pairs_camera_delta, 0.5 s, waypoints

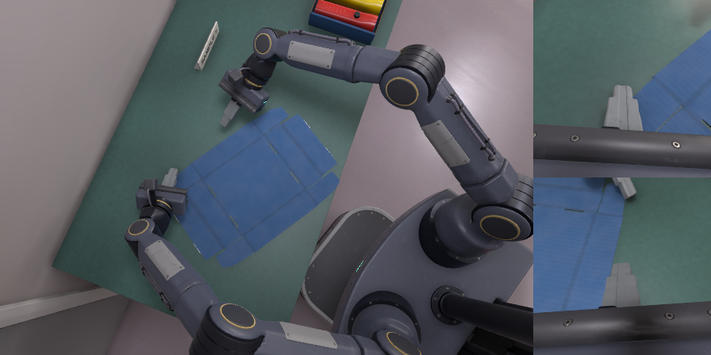R -103 -143 962, -52 67 52, -76 -64 7, 0. L -239 -9 978, 7 -63 78, 99 14 3, 0. Base. Camera 972, -1 -19 -98

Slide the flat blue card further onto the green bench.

R: position x=+0 y=+0 z=+0 | L: position x=+31 y=+49 z=-6 rotation rx=-1.8 ry=+1.2 rz=+7.6 | base forward=+0 left=+0 turn_left=+0.0
